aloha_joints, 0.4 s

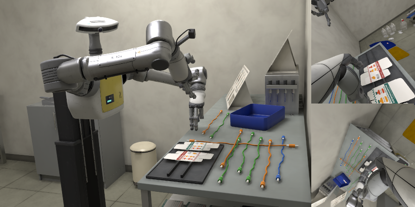R joints 75 84 -64 77 -34 80 -80, 626 -299 435, 7 100 -5, 11 -6 -99, 62, tips 15 28 134, 25 64 135, 5 150 123, -11 65 131. L joints 59 42 -52 123 74 -71 6, 537 -2 149, 0 1 -100, -19 98 1, 104, tips 9 10 133, 26 -113 135, 7 -113 135, -11 -44 71. Torso joints 733. Base. Camera 945 -1412 563, -38 90 -21, 92 37 -7
[1.030, 0.725, -0.901, 2.147, 1.286, -1.234, 0.108, 1.00, 0.009, 0.010, 0.133, 0.026, -0.113, 0.135, 0.007, -0.113, 0.135, -0.011, -0.044, 0.071, 1.313, 1.460, -1.116, 1.344, -0.596, 1.390, -1.390, 0.60, 0.015, 0.028, 0.134, 0.025, 0.064, 0.135, 0.005, 0.150, 0.123, -0.011, 0.065, 0.131, 0.733, 0.000, 0.000, 0.000]

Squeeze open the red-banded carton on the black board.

[1.041, 0.548, -1.014, 2.013, 1.241, -1.188, -0.024, 0.99, 0.009, 0.009, 0.133, 0.026, -0.112, 0.134, 0.007, -0.112, 0.135, -0.011, -0.044, 0.071, 1.313, 1.460, -1.115, 1.346, -0.596, 1.389, -1.389, 0.60, 0.015, 0.028, 0.134, 0.025, 0.064, 0.135, 0.005, 0.150, 0.123, -0.011, 0.065, 0.131, 0.733, 0.000, 0.000, 0.000]
